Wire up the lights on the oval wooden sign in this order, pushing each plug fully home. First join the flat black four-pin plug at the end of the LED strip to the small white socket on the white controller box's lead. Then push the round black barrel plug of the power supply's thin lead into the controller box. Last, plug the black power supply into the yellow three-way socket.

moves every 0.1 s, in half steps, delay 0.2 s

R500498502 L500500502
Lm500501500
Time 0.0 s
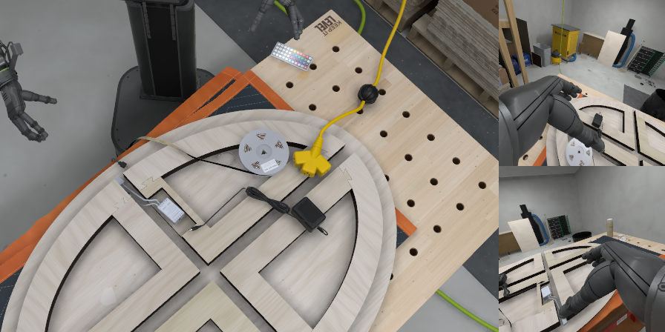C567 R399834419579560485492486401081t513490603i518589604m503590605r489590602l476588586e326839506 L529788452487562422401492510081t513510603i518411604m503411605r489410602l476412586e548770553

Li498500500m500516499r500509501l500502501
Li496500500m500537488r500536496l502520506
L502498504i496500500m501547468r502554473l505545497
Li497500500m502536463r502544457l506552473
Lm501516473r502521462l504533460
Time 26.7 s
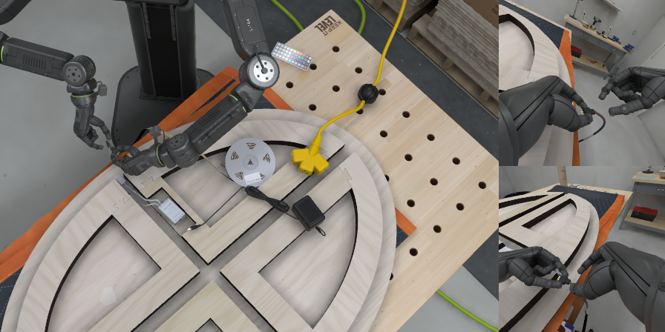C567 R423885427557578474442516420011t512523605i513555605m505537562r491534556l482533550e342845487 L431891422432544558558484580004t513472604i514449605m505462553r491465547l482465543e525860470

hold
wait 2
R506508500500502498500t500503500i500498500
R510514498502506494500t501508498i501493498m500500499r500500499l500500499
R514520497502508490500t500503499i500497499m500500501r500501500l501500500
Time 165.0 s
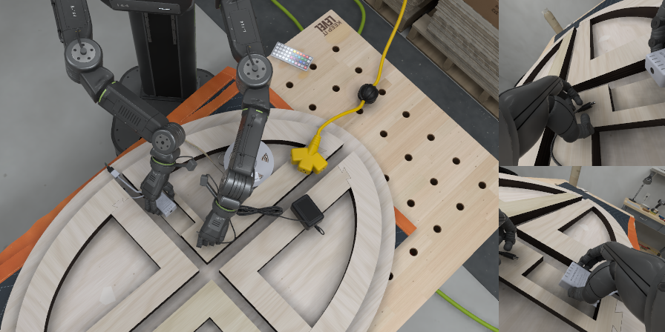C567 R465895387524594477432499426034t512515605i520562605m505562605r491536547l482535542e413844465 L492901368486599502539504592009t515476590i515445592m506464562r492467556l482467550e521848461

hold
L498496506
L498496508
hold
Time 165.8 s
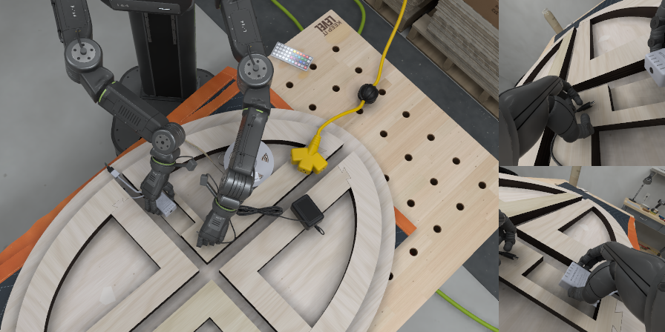C567 R465895387524594477432499426034t512515605i520562605m505562605r491536547l482535542e413844465 L492901368486599502539504592009t515476590i515445592m506464562r492467556l482467550e521848461

L490500498498502498500
L490502498
L492504500498502498500
L494504502
L496504504
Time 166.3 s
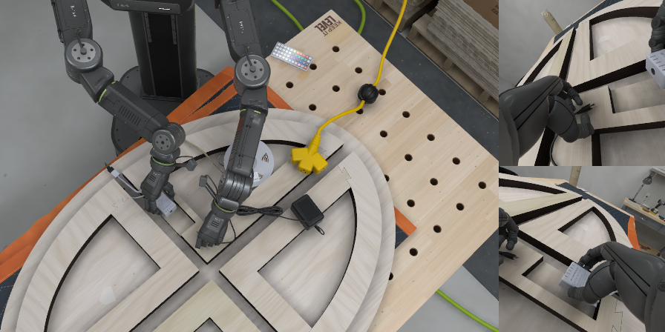C567 R465895387524594477432499426034t512515605i520562605m505562605r491536547l482535542e413844465 L491901367486599501540504592009t515476590i515445592m506464562r492467556l482467550e519848461

hold
L498500506
hold
hold
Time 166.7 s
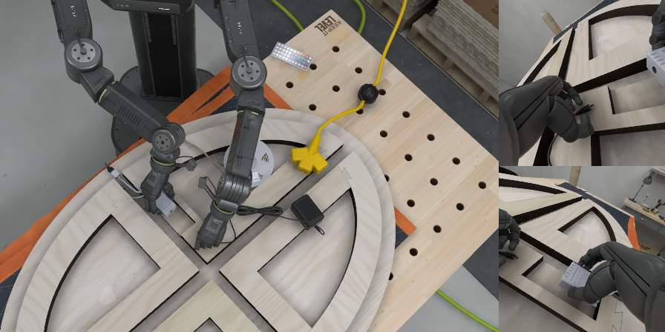C567 R465895387524594477432499426034t512515605i520562605m505562605r491536547l482535542e413844465 L491902367487599501541505591009t515476590i515445592m506464562r492467556l482467550e517849460

L498498506
L498500506
hold
hold
hold
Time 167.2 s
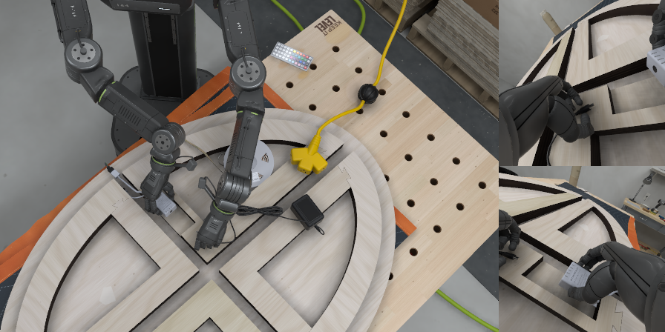C567 R465895387524594477432499426034t512515605i520562605m505562605r491536547l482535542e413844465 L491903367487599501541505591009t515476590i515445592m506464562r492467556l482467550e517849460

L498496508t500498500i500503500
Lt500495500i500505500
hold
Li501505500
Li501505500
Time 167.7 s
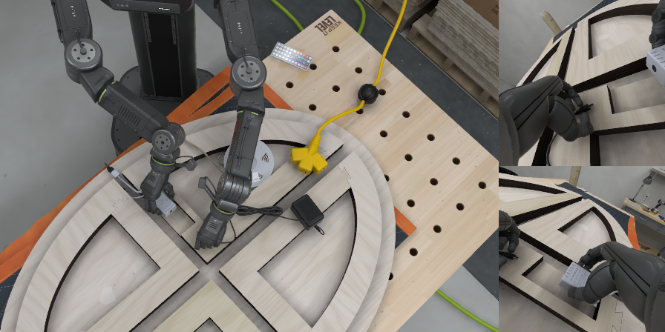C567 R465895387524594477432499426034t512515605i520562605m505562605r491536547l482535542e413844465 L491903367487599501541505591005t515473590i515448592m506464562r492467556l482467550e517849460

Li501505500
Lt500501499i500502498
L498498506t501496497i501505496m500500498r500499498l500500499
Lt501492495i501508494m500500497r500500497l500500498
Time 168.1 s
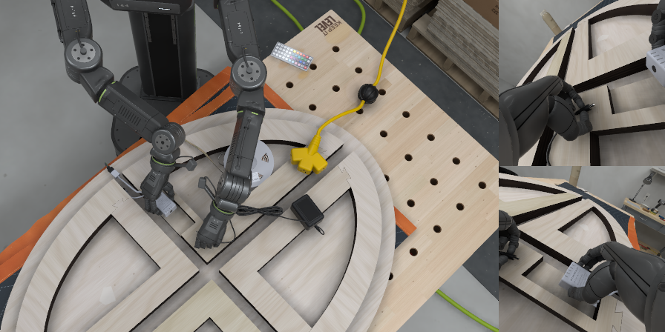C567 R465895387524594477432499426034t512515605i520562605m505562605r491536547l482535542e413844465 L491903367487599501541505591001t514472590i516453593m506464562r492467556l482467550e517849460

Lt501491495
Lt501490496i502509496m500500497r500500498l500500498
Lr500500498l501500498
Lm500500497r500500498
